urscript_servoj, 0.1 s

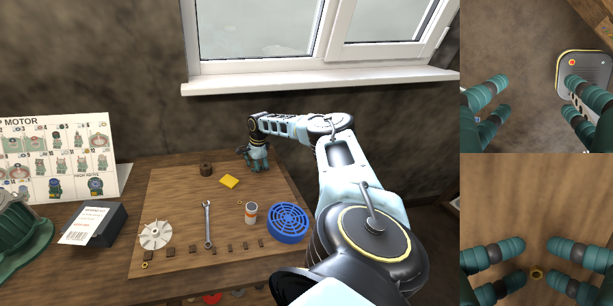R joints 87 73 -112 56 104 -69 8, 437 -610 6, 0 0 -100, 89 -46 0, 17, tips 18 -17 109, 19 17 109, -19 17 109, -19 -17 109. L joints 129 102 -101 128 -79 115 -60, 303 399 242, 0 0 -100, 0 -100 0, 56, tips 19 36 131, 19 -36 131, -19 -37 131, -19 36 131. Torso joints 619. Base. Head -49 37. Camera 109 -66 573, 52 -60 -61, -76 -65 0
servoj([1.5130, 1.2686, -1.9541, 0.9731, 1.8172, -1.2041, 0.1436]) # right
rq_move(215) # right
set_thumb([0.018, -0.017, 0.109]) # right
set_index([0.019, 0.017, 0.109]) # right
set_middle([-0.019, 0.017, 0.109]) # right
set_ring([-0.019, -0.017, 0.109]) # right
servoj([2.2466, 1.7785, -1.7627, 2.2353, -1.3725, 2.0157, -1.0523]) # left
rq_move(127) # left
set_thumb([0.019, 0.036, 0.131]) # left
set_index([0.019, -0.036, 0.131]) # left
set_middle([-0.019, -0.037, 0.131]) # left
set_ring([-0.019, 0.036, 0.131]) # left
set_torso([0.619])
set_base([0.000, 0.000, 0.0000])
set_head([-0.8614, 0.6543])

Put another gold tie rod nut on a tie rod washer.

servoj([1.5124, 1.2690, -1.9542, 0.9730, 1.8175, -1.2032, 0.1430]) # right
rq_move(231) # right
set_thumb([0.019, -0.012, 0.109]) # right
set_index([0.019, 0.012, 0.109]) # right
set_middle([-0.019, 0.012, 0.109]) # right
set_ring([-0.019, -0.012, 0.109]) # right
set_index([0.019, -0.037, 0.131]) # left
set_base([0.000, 0.000, -0.0002])
set_head([-0.8597, 0.6542])
